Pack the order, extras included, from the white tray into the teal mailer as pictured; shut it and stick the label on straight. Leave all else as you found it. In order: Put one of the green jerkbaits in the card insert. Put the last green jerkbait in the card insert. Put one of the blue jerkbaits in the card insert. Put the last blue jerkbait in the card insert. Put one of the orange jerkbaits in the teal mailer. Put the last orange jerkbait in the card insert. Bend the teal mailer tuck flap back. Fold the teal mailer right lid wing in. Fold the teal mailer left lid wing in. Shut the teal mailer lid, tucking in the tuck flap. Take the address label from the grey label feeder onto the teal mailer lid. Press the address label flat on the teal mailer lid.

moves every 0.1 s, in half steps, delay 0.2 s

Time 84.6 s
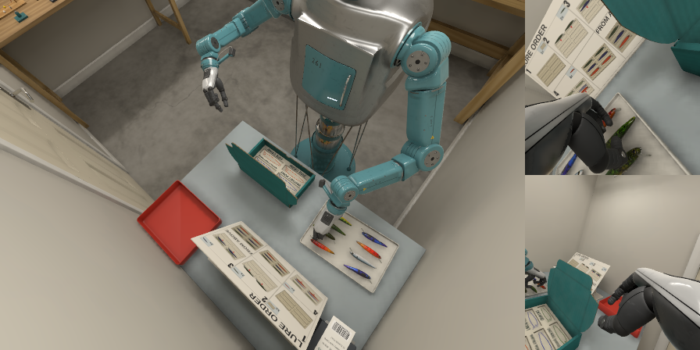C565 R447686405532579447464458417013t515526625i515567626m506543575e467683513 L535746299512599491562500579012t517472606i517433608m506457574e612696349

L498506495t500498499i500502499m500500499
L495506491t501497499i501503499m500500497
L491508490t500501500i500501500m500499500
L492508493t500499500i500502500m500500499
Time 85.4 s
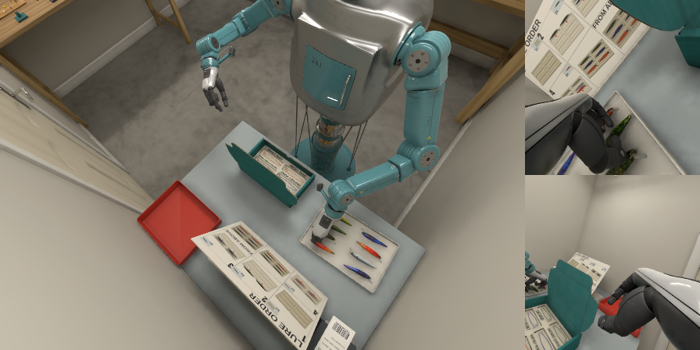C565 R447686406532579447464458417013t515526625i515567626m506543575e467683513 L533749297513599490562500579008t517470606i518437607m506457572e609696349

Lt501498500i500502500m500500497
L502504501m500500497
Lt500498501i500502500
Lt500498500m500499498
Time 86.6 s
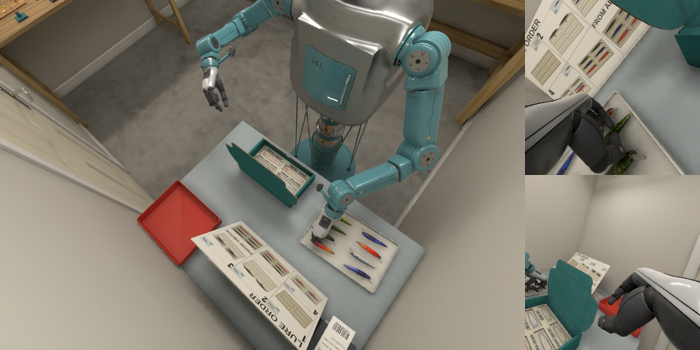C565 R447686405532579447465458416013t515526625i515567626m506543575e467683512 L533749297513599490561500579004t518467606i518440607m506455565e609696349

R544510466500472511500 L498480499
R559512455499466513500 L497472501500502500500
R570514449497460514500 L500466504501506498500
R576514445494456515500 L500454517501514496500
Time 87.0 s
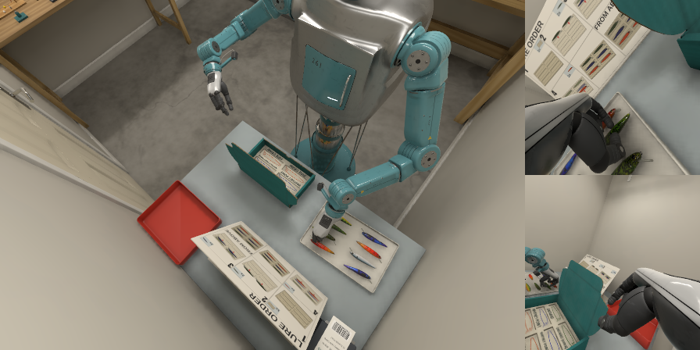C565 R455688400535581452481456412013t515526625i515567626m506543575e464684506 L533746297513599490562500579004t518467606i518440607m506455565e610695348

R578516445494456515500 L499446534502526494500
R580516446494456515500 L498450559504546491500e532470474
R579516448493458512500 L497460581503562486500
R577516447493460512500 L495466593501572481500
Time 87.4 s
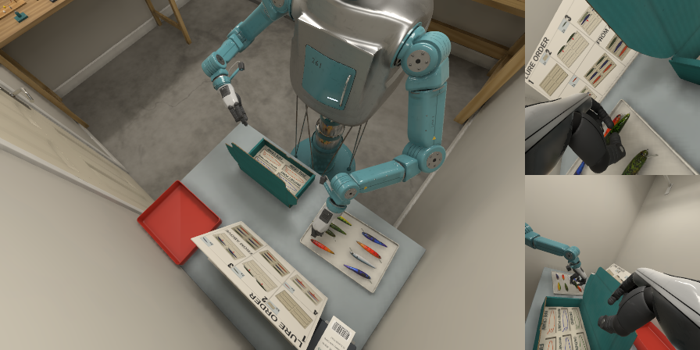C565 R472691388540583462515453413013t515526625i515567626m506543575e461689490 L533736302514598489573497569004t518467606i518440607m506455565e615691344

R577518447493462512500 L491472598499576480500
R576520445493466512500 L487476601495578481500
R574522444491468511500 L484478604490578481500
R574524444491470511500 L482480603486578481500
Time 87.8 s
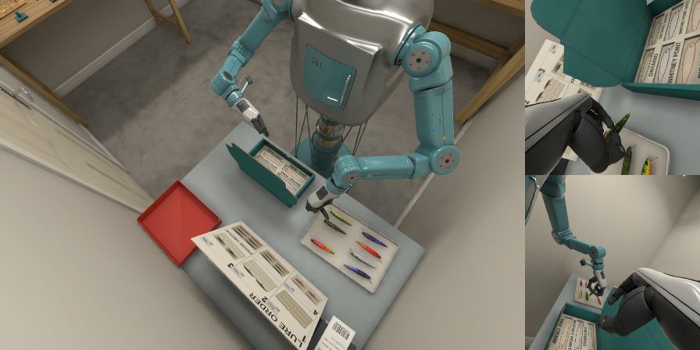C565 R489695377542585469544451424013t515526625i515567626m506543575e463692472 L532729321519596479596486523004t518467606i518440607m506455565e617686340

R572526445491472511500 L481484600483576482500
R569530448492476510500 L480490591482568486500
R563534452493480508500 L483494579482560491500
R549534464495486507500 L487496564485548494500t499497498i500503499
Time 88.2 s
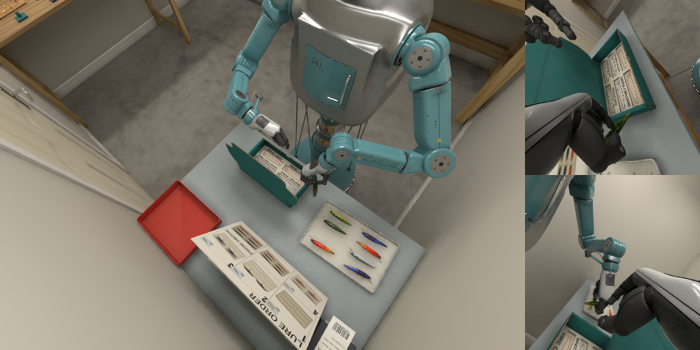C565 R504701365541587473563451440013t515526625i515567626m506543575e468694456 L528725342514590458592472471004t518467606i518440607m506455565e610686338

R535530473496490505500 L491498550489538496500
R522526483 L494500536493528497500
R512520492 L495500524496518500500
R505510498 L497500512497510501500
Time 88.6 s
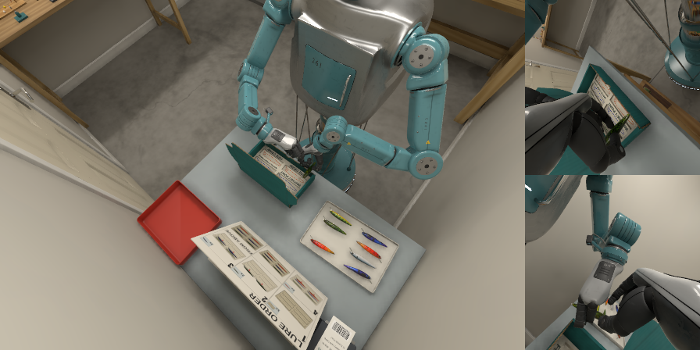C565 R514708358540588474571452448013t515526625i515567626m506543575e473694449 L525724354502584446576464446004t517467606i518440608m506455565e604687338

hold
R500500500
hold
R501504498
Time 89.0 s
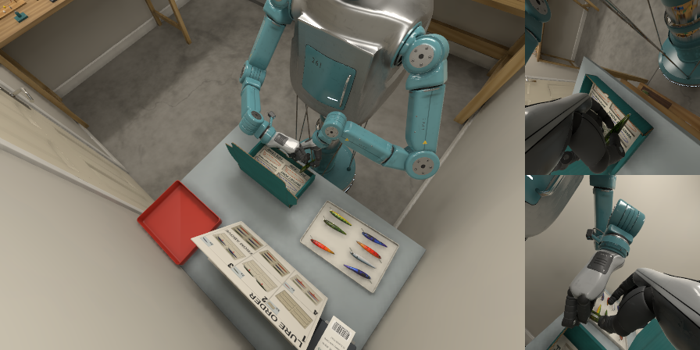C565 R515710357540588474571452448013t515526625i515567626m506543575e473695449 L524724357498583445573463442004t517467606i518440608m506455565e604688338

R507518494500498500500
R515532489
R519538486503498499500
R518536488
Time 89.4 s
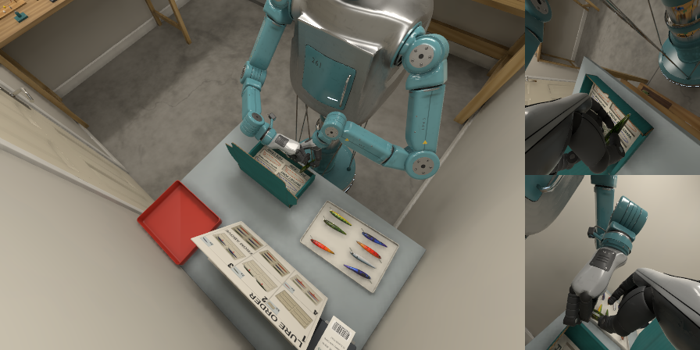C565 R517713356541588475571452449013t515526625i515567626m506543575e475695448 L524724357498583445573463442004t517467606i518440608m506455565e604688338

R514528493
R509518495t500504500i500496500
R503508497t500506500i500494500
Ri500494500
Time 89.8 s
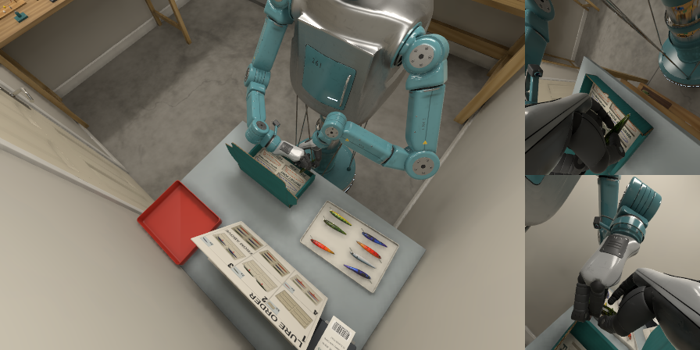C565 R520719354541588476571452449013t515527625i515566626m506543575e478696446 L524724357498583445573463442004t517467606i518440608m506455565e604688338

Rt500505500i501493500
Rt500501500i501494500
Rt500502499i500497499
Rt501506498i501495498m500500497
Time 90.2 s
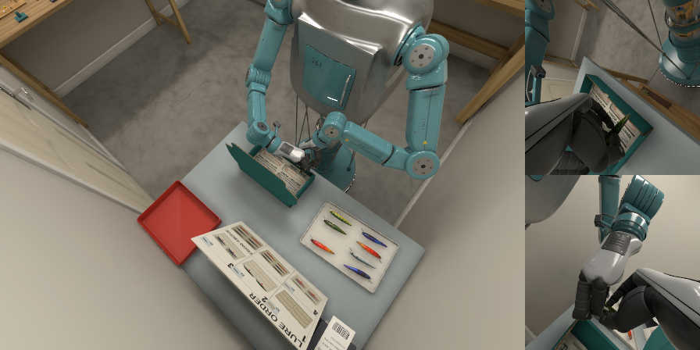C565 R520720354541588476571452449005t515531625i516560626m506543574e478696446 L524724357498583445573463442004t517467606i518440608m506455565e604688338

hold
Rt501508498i501494498m500500497
Rt501507499m500500497
Rm500500497
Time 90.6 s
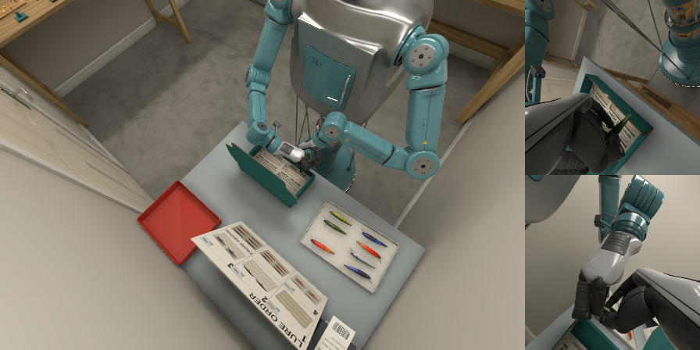C565 R520720354541588476571452449004t515532624i516560626m506544572e478696446 L524724357498583445573463442004t517466606i518440608m506455565e604688338

Rm500500497
hold
hold
hold
hold
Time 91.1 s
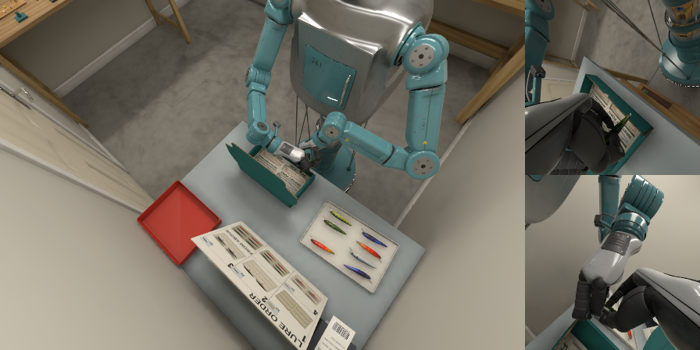C565 R520720354541588476571453449004t515532625i516559626m506544568e478696446 L524724357498583445573463442004t517466606i518440608m506455565e604688338

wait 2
Lt500499499i500502499
Lt499500500i500501500
Lt500501500i500499500
Lt500502501i500498500
Lt500503501i499497500
Rt501506499i501495499m500500499 Lt500506500i499494500m500501503
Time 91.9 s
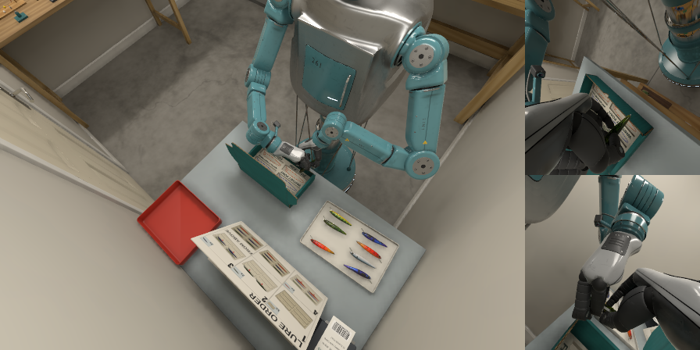C565 R520720354541588476571453449004t515532625i516559626m506544568e478696446 L524724357498583445573463442005t517467606i518439608m506455565e604688338

Li499494500m500501505
Lt500504500m500500506
Lm500500505
Lm500500504
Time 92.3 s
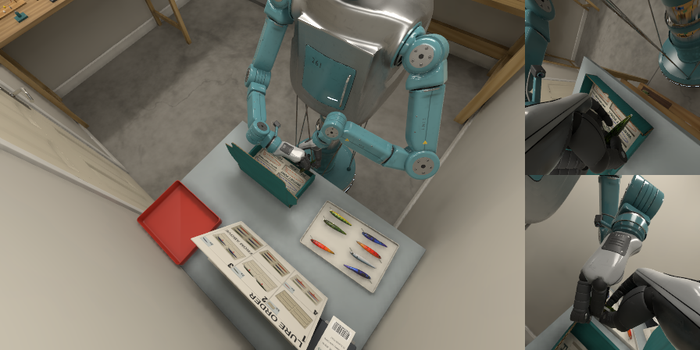C565 R520720354541588476571452449004t515532625i516560626m506544568e478696446 L524724357498583445573463442013t517473606i517433608m506456570e604688338

L500494504
L501486509
L500474517m500500501
L500462526
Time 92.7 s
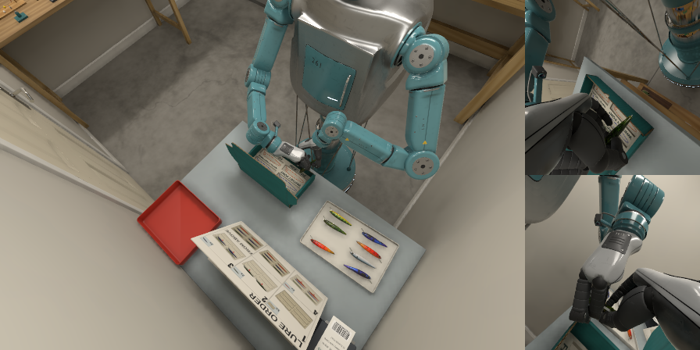C565 R520720354541588476571452449004t515532625i516560626m506544568e478696446 L524723357498583445573463442014t517474606i517432608m506456574e603688338

R497500501500504500500 L504456532501502498500
R494498500499508502500 L511454537503508499500
R489498500501518503500 L526476536509524495500
R482498501503530503500 L552512527516546492500
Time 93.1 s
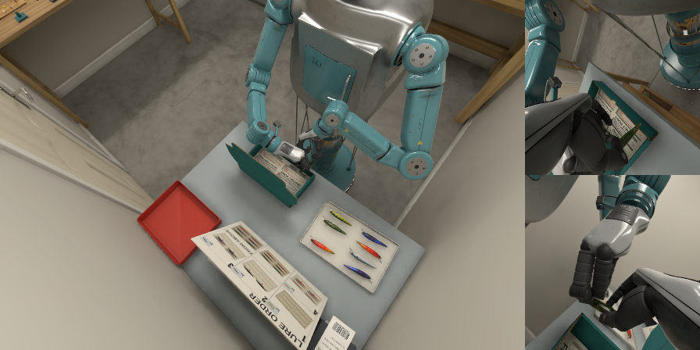C565 R519720354540588474570453447004t515532625i516560626m506544568e478697447 L525714364496584446571464440015t517474606i517432608m506457574e598688338

R473498502503542503500 L566532497523562486500t500499500i500501500
R467496502503554503500 L566530449528566479500
R464496503506562502500 L550520408528564474500
R462494502506564502500e532526543 L531508385522558472500
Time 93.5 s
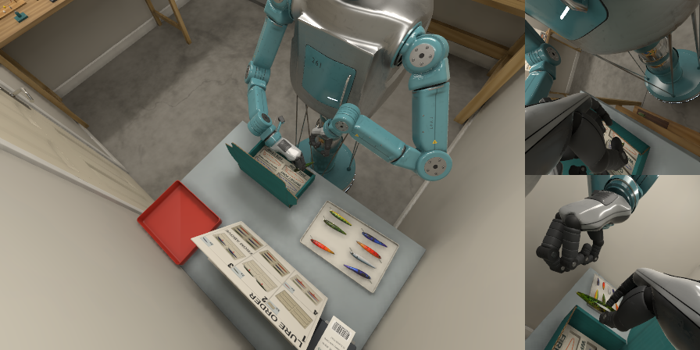C565 R513719354529590466552456427004t515532625i516560626m506544568e478700456 L537718364487592462537469412014t517473606i517432608m506457574e613679332

R464494505506566502500e540524534 L518506376514554471500
R465492507506566502500e543522526 L509512376506554470500
R468492511504566501500e544518518 L505518377503556471500
R472492517504566500500t501506498i500493498e543514511 L502522378504558474500
